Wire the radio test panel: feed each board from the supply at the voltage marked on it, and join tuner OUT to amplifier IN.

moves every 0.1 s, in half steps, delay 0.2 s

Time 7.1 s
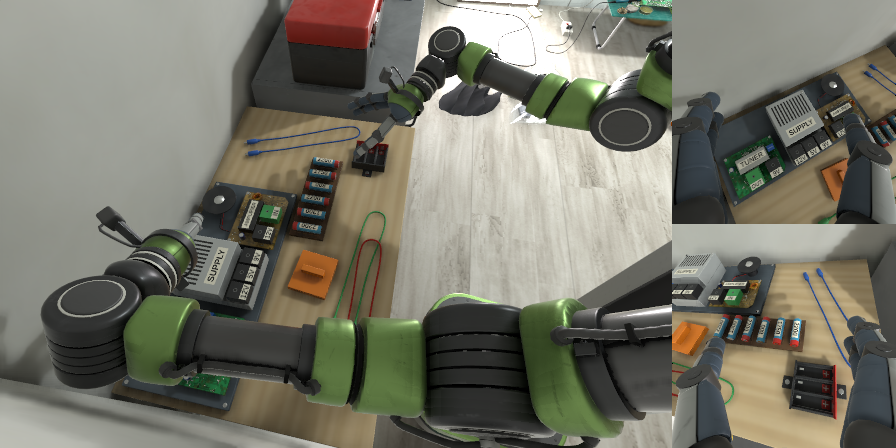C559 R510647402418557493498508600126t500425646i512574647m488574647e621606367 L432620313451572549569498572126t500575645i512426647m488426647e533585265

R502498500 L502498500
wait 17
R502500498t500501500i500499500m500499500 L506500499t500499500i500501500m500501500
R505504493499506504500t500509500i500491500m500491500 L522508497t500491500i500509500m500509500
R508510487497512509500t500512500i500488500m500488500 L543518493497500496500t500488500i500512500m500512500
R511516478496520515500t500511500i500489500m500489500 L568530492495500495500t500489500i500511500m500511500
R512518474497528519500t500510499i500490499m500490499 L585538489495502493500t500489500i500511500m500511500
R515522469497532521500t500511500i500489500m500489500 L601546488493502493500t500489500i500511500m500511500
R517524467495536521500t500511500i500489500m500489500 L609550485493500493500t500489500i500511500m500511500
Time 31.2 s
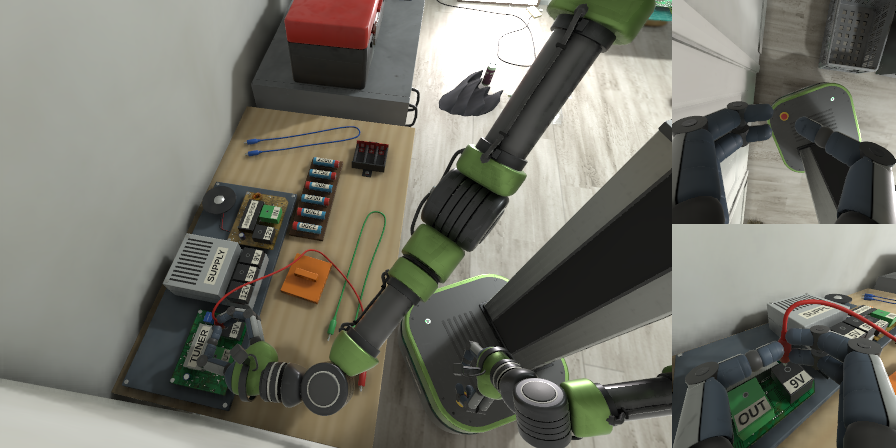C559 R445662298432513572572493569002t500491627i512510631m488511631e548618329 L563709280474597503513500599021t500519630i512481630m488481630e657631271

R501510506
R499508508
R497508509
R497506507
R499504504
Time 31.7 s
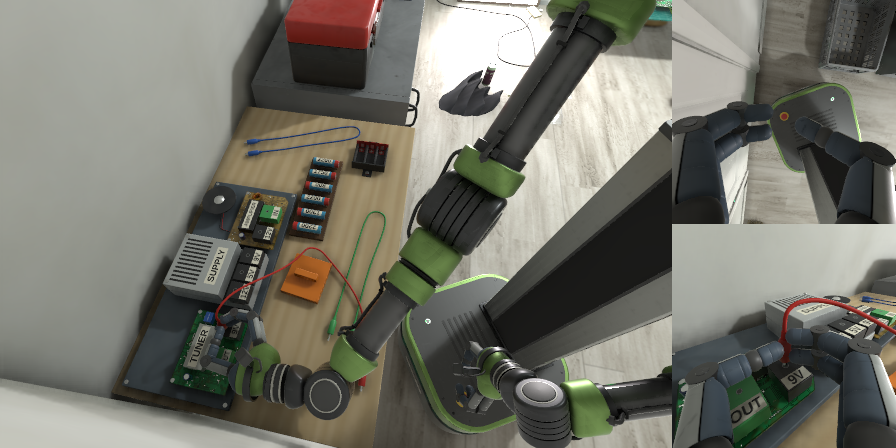C559 R445664299432509573573493568002t500491627i512510631m488511631e546616327 L563709280474597503513500599021t500519630i512481630m488481630e657631271

R501504504500500500500
R502504502t500514491i500486491m500485491
R502504502t500516488i500484489m500483489
R502504502t500518487i500483488m500481488
Rt500518486i500482487m500481487
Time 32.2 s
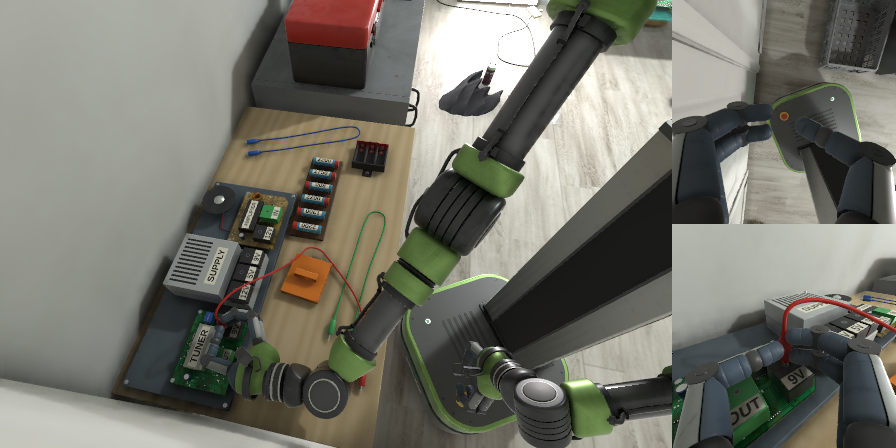C559 R444665299432509573573493568002t500491627i512510632m488512632e545614326 L563709280474597503513500599021t500519630i512481630m488481630e657631271

hold
hold
Rt500519485i500481486m500480486
R503506504m500479486
R503512504
R503518504
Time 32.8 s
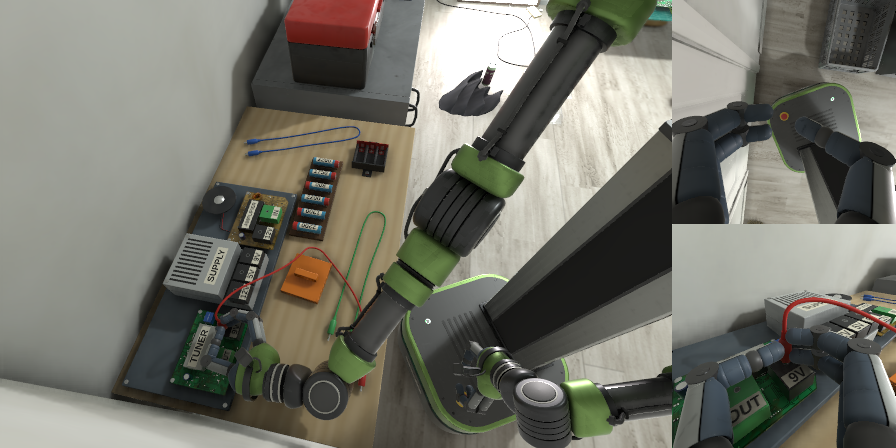C559 R444666299432509573573493568002t500492626i512510632m488512632e544614325 L563709280474597503513500599021t500519630i512481630m488481630e657631271

R505518503
hold
hold
hold
hold
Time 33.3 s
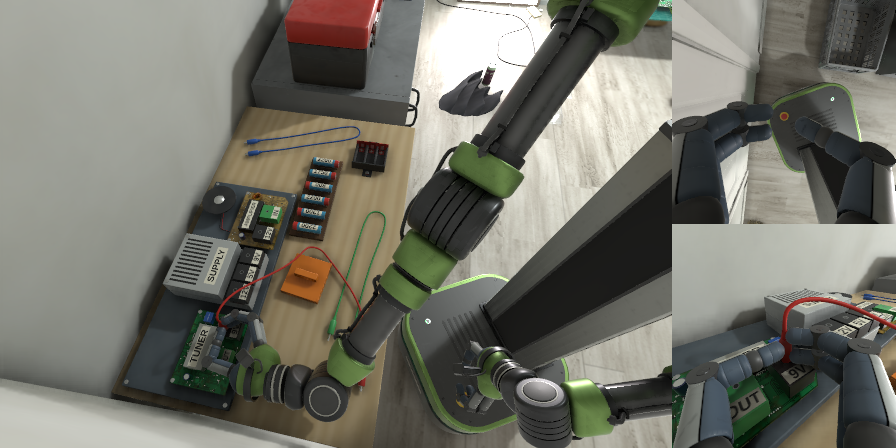C559 R444667299432508573573493568002t500492626i512510632m488512632e540608321 L563709281474597503513500599021t500519630i512481630m488481630e657631271

R505512505
hold
hold
R507512505
hold
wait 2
